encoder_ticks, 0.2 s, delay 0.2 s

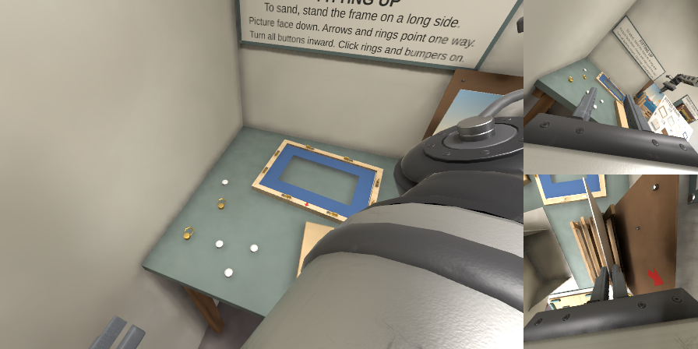R joints 54 122 -82 46 -58 88 -98, -1 -760 287, 3 4 -100, 38 -92 -3, 8. L joints -29 9 -7 124 92 -58 -52, 283 18 151, 36 -93 0, -78 -30 55, 49. Torso joints 484. Base. Head -47 46. Camera 95 -59 538, 47 -51 -72, -73 -68 0
2663,3437,1112,2574,1384,3053,934,8,1721,2153,1965,3459,3093,1387,1460,49,484,0,0,2048,1510,2570

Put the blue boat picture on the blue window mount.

2659,3430,1115,2562,1384,3062,930,0,1721,2153,1964,3459,3092,1387,1461,49,484,0,0,2048,1510,2570
